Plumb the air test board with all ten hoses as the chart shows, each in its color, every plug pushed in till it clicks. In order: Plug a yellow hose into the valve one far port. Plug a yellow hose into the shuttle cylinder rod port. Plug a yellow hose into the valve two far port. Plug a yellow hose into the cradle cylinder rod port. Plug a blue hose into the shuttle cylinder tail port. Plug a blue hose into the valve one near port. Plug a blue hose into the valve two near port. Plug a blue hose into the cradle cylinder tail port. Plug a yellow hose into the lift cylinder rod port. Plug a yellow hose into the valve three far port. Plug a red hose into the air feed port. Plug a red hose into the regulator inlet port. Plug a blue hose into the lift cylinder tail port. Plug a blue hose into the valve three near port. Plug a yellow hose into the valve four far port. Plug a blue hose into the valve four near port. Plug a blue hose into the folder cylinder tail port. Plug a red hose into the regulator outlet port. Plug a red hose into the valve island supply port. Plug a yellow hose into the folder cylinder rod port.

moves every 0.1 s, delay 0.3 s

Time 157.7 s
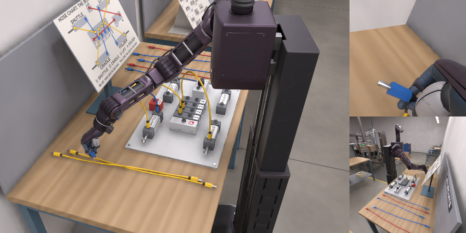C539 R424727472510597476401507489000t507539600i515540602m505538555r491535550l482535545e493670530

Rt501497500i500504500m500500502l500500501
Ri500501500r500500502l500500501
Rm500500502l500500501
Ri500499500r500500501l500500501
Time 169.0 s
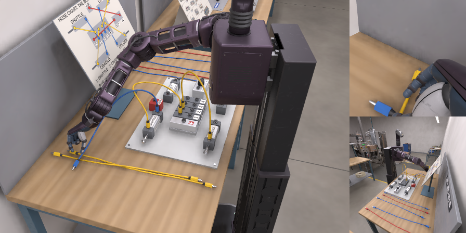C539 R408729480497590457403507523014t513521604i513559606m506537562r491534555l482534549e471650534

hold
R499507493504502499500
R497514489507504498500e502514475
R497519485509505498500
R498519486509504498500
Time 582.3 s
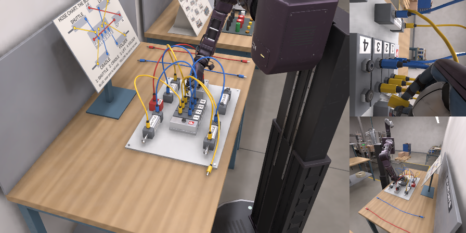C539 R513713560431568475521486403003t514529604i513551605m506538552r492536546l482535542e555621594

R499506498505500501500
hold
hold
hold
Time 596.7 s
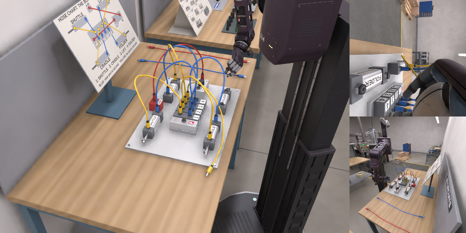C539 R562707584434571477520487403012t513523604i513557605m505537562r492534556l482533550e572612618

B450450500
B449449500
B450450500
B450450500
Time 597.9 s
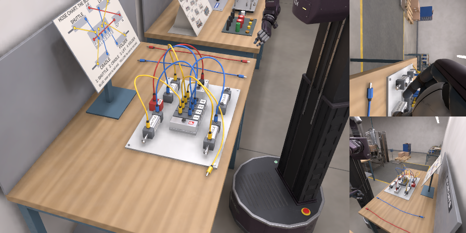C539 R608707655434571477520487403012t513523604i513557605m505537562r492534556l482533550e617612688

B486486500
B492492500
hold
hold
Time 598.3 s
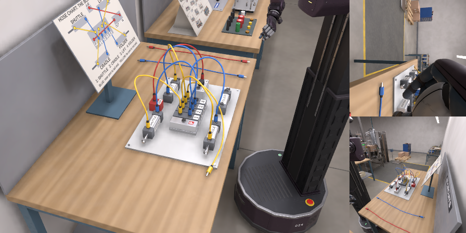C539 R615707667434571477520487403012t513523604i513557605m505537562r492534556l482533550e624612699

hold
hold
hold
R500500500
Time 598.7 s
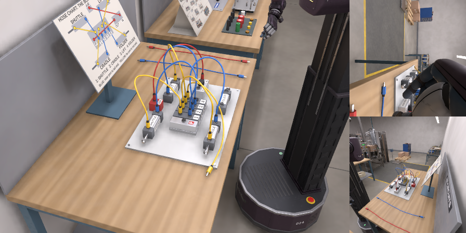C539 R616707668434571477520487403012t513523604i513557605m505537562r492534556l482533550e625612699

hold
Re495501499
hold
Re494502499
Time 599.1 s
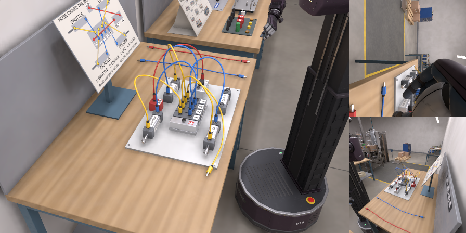C539 R616707668434571477520487403012t513523604i513557605m505537562r492534556l482533550e625612699

hold
Re491502498
hold
Rt500498500i500502500
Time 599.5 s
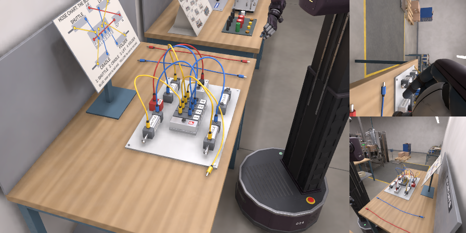C539 R616707668434571477520487403012t513523604i513557605m505537562r492534556l482533550e623613699

R500493498
R500481498t500498500
R496468498500501500500
R490459497500502500500
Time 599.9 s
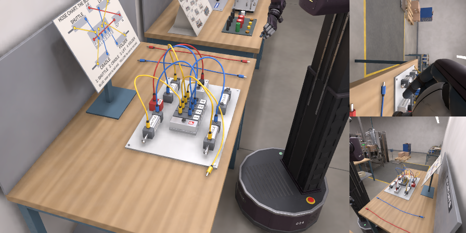C539 R616707668434571477520487403013t513522604i513558605m505537562r492534556l482533550e621612699

R477457494499508499500
R462459489497515498500
R453470481494523497500e497469498
R454484473492527495500
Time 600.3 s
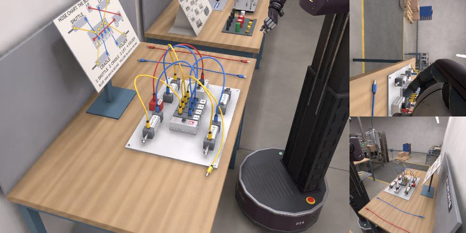C539 R613694668433571479517487402015t513521604i513559605m505537562r492534556l482533550e615598699

R459495465489530493500
R466501461487529490500
R471505458486524485500
R475509458485517479500
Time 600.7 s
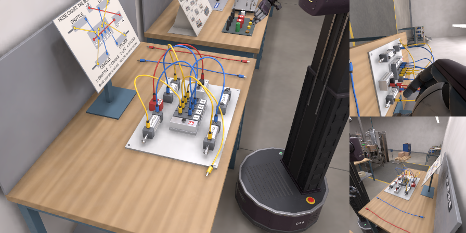C539 R595684661433574495484479403015t513520604i513559605m505537562r492534556l482533550e615591699

R479513460486509474500
R484517465488502471500
R487521471491495469500
R489525477494491469500
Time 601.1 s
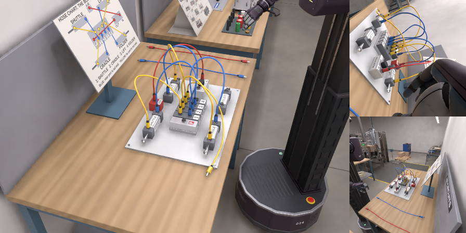C539 R585687645452588497450470419015t513520604i513559605m505537562r492534556l482533550e615598699

R491523482496490472500
R493521485498491477500
R495520488500492481500e486527491
R495524489502492482500
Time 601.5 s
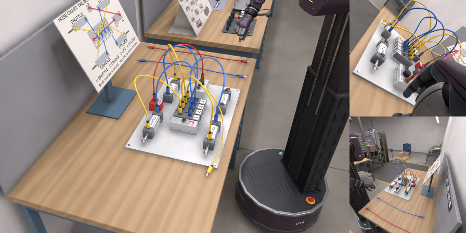C539 R581696634493599484446483418015t513520604i513559605m505537562r492534556l482533550e612607698

R494536490502490479500
R494547490503489477500
R495548492502493484500
R497543495501497493500
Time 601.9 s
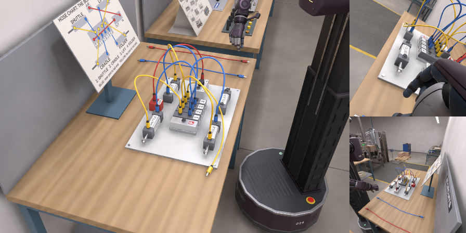C539 R579706630523596485453497412015t513520604i513559605m505537562r492534556l482533550e606621693

R501534499
R502524499
R501513500
R500505499
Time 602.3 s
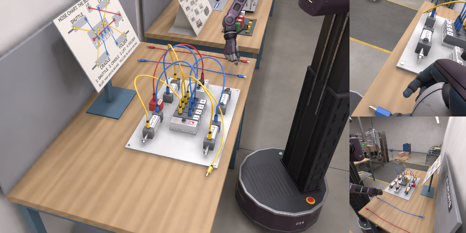C539 R578724627542590489461507408015t513520604i513559605m505537562r492534556l482533550e601637683

hold
hold
R501501499
R504507497
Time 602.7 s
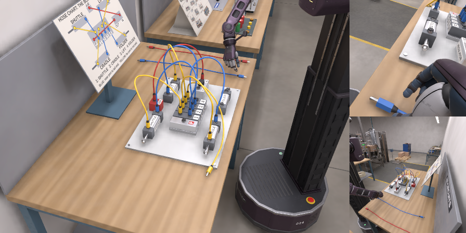C539 R578729627542590489461507408015t513520604i513559605m505537562r492534556l482533550e601640681

R507513494500499500500
R509517492
R508518492
R508517494
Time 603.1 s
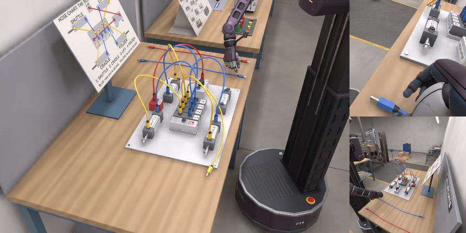C539 R579732626542590489462507408015t513520604i513559605m505537562r492534556l482533550e602642680

R507515496
R505509498
hold
Ri499503501
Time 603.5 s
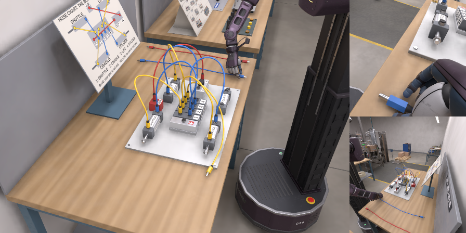C539 R582738624542590489462506408014t513520604i513557605m505537562r492534556l482533550e603647676

Ri499503502
Ri498504502
Rt500505500i499499501
Ri499498501
Rt500505500i500497500
Rt500504500
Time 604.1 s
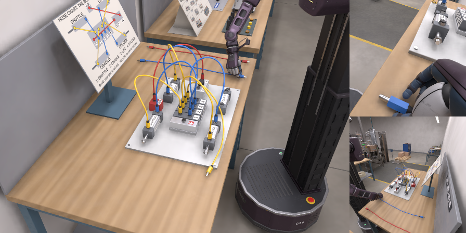C539 R582738624541591488462505408013t513521604i513556605m505537562r492534556l482533550e603647676

R504506502t500504500i500496500
Rt500504500i500497500
Rt500504500
Rt500505498i500496499
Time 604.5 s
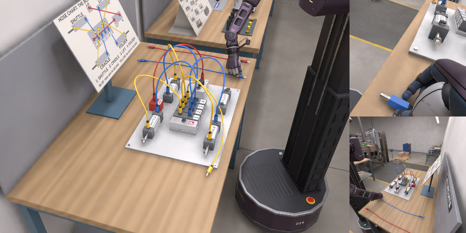C539 R582738623541591488462505408007t513526604i513554605m505537562r492534556l482533550e603647676

Rt501516494i502485495m500500498r500500498l501500498
Rt503526487i504474488m500500497
Rt503528485i505470485r500500497
Rt503526486i505472486m500500497l501500498
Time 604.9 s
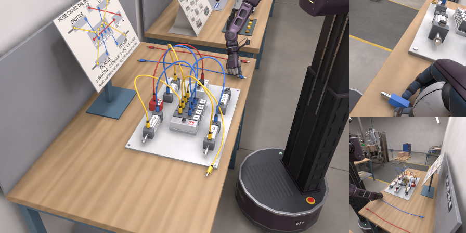C539 R582738623541590488462505408003t513530604i513554605m505537562r492534555l482533550e603647676

Rt503525487r500500498
Rm500500497r500500498l500500498
Rr500500498l500500498
hold
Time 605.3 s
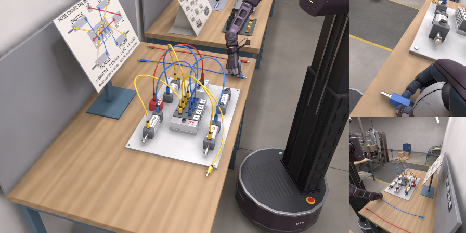C539 R582739623541590488462505408000t512532603i514553604m505537558r492534553l483533547e603647676

Rt505526487i505473487m500500498r500500498l500500498
hold
hold
Rm500501498r500501498l500501499
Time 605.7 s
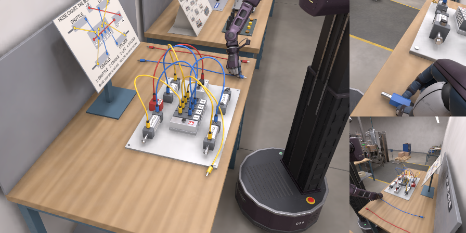C539 R582739623541590488462506408000t512532603i514552604m505537554r492534549l482533545e603647676

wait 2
R503502502e497497500
R503497502
R502487501r499501499l500501499
R501472499t504524489i504476489
R501470499t504516493i503484494m500500499
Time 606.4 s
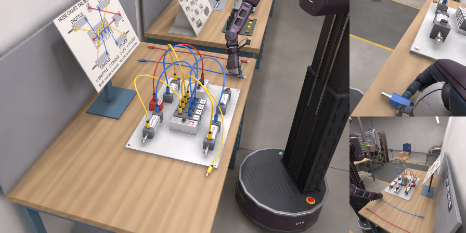C539 R583738624541590489462506408001t512531603i513552604m505538553r492534548l482534544e603646677

R501482499t504517493i503483494r500501499
Rt504521491i502480492
Rt503513495i500487495r500501499
Rt503512496i498489496
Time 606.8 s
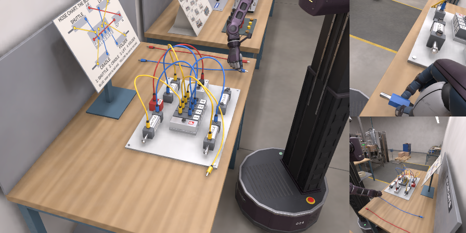C539 R583729624541590490462507408002t513530604i515552604m505538552r491535547l482535543e602639682

Rt505512496i495489496
Rt506512495i499489496
hold
hold
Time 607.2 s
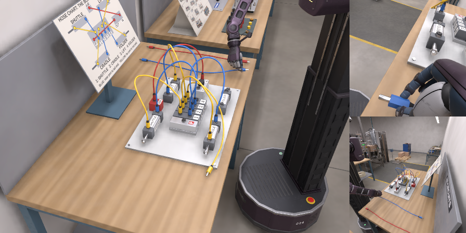C539 R583729624542590489462507408003t513529604i514551604m505538552r491536547l482535543e602639682

Rt501513496i501490497m500500501
hold
R502499498
R511498496i502488496
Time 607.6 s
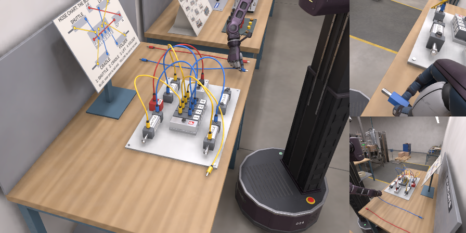C539 R583729624542590489462507408003t516530604i513552604m505538552r491536547l482535543e602639682

R523496493500499500500
R536494489500497500500
R545492485499493500500
R553491479497487500500t501516494i503484494
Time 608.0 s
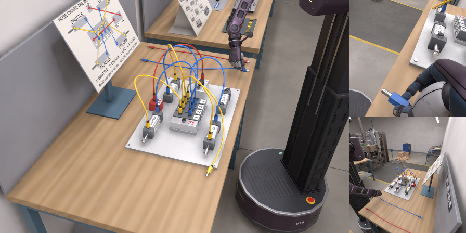C539 R587728623542590490463507408002t515530604i513552605m505538553r491536547l482535543e603638683

R557490472496481501500t501519492i504481492e497503497
R555488463495475504500t501522490i504478490e493510490
R549486455495471507500t502525488i503476488e493519484
R538483448495471513500t504528486i500474486e498527478
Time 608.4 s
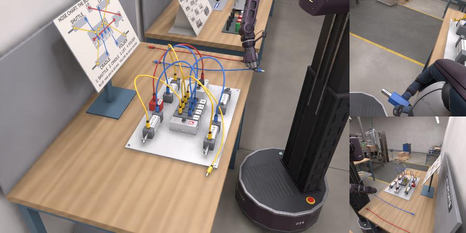C539 R608725615542590494478503402002t515530604i515552605m505538553r491536547l482535543e604637684

R526480443495474519500t506525488i503477489e502532473
R511477440495481524500t505518493i503484494m500500499e508534471
R500474440495490527500t504513495i502489496
R489470441495500529500t502515495i502487496
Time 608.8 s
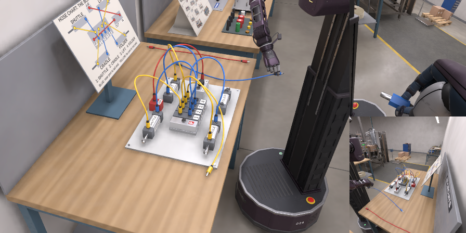C539 R623719596527596501517496402001t512530604i513551604m505538553r491536547l482535543e603647676

R481467445494508529500t501518493i501484494
R473465451494515527500t501521491i503481492m500500501
R467465457495519525500t501524489i504478490
R458468462495522525500t502526487i505475488
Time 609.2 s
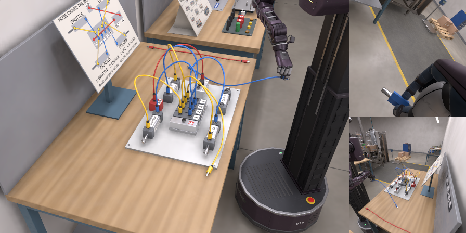C539 R619707572489599496522498403002t515530604i513551605m505538552r491536547l482535543e610661662

R451472468495522525500t503529485i502472485
R444481477495519523500
R439489485496513520500e486502483
R435499492498506516500t505528485e473495494
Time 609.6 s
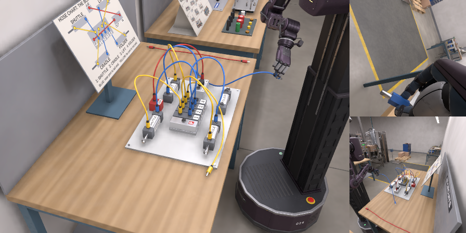C539 R602693557456590497495494400001t513531604i513551605m505538553r491536547l482535543e617671646

R433507497499502513500e468490501
R433514501500500510500
R435519503500500508500
R436523504500499507500
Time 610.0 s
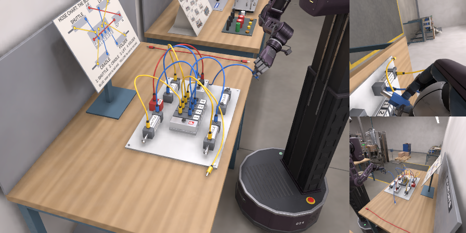C539 R576691553436577501484488402001t514531604i514551605m505538553r491536546l482535543e609670642

R438525504500499506500
R439527504501499504500
R442528504501500503500
R448526504500500502500
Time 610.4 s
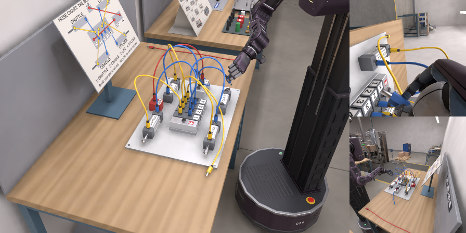C539 R550699555429570500486486402001t514531604i514551605m505538553r491536546l482535543e599665642

R458522503
R468517503500499501500
R477513502
R488507501
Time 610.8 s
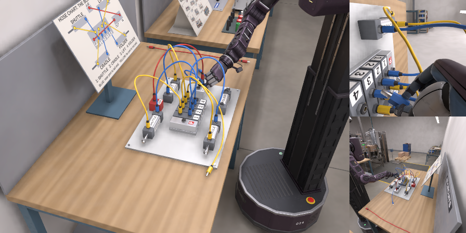C539 R529709556427568501486486402001t514531604i514551605m505538553r491536546l482535543e592663636

Rt503525488i504475488
Rt502517493i502483493m500500499
Rt502512496i501488496
hold
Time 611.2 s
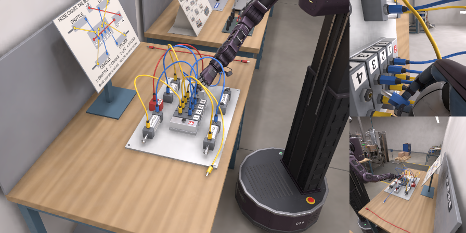C539 R522713557426568500487486402001t514531604i514551605m505538553r491536546l482535543e589662633

hold
Rt501513495
hold
hold
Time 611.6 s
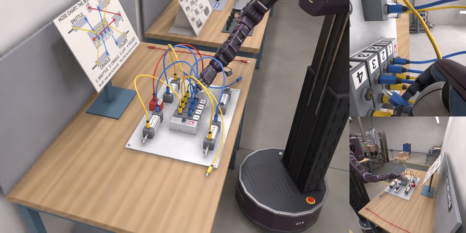C539 R522713557426568500487486402002t514530604i513551605m505538552r491536546l482535543e590662633

R498506501505500500500
R495510502509500499500
R495508501
R498503500t500515495i502486495m500500501
